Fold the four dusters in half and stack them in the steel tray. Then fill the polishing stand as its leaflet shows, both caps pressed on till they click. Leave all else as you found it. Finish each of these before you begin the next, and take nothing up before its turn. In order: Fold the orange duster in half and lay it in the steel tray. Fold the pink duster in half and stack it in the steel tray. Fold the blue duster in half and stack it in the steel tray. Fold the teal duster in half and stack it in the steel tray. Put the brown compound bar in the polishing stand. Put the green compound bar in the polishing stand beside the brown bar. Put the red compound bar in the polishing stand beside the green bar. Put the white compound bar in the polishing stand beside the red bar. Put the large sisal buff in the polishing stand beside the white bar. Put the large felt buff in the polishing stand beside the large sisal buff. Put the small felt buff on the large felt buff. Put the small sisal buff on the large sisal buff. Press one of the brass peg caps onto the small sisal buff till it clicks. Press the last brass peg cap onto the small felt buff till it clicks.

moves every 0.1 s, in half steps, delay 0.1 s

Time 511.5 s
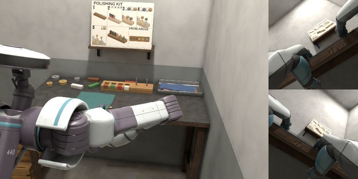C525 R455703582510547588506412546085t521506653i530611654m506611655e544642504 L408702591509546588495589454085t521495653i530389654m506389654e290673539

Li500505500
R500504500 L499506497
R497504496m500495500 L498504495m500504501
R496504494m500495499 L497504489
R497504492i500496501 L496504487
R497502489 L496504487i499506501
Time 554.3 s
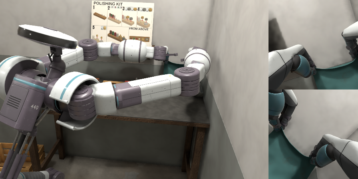C525 R609643677523582552498447585000t520549654i532562655m506562655e566612518 L563643682527582551504552415000t519452654i526436655m506438653e433611632

R501510503 L500510504e499522502
R503510504 L502512505e504518500
R500512504 L502512505501500498500e502516501
R500512504502500501500 L500512504e501514503
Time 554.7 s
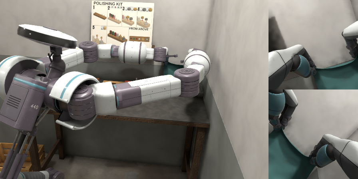C525 R610645678524582553498446584000t520549654i532562655m506562655e566613519 L563645683526581552504553415000t519452654i526436655m506438653e433615632

R500510504 L500510504503500499500
R501512503 L500510504
R501510503 L500510504
R501512503 L500510504
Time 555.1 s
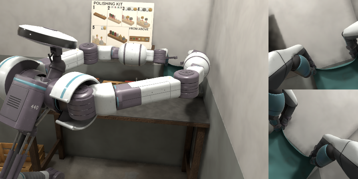C525 R610647678523581553498445584000t520549654i532562655m506561655e566615520 L563647684527581553504554416000t519452654i526436655m506438653e433617632

R500512504 L500510504
R500512504 L500510504
R501512503503500499500 L500512504
R501510503 L501512503502498501500
